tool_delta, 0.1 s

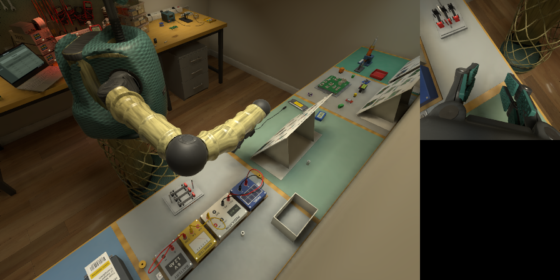R 77 793 712, -53 84 -13, 4 18 98, 57. Base. Camera 893, -3 73 68, 100 3 0

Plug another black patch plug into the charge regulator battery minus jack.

R486536483508511487500 B500500500
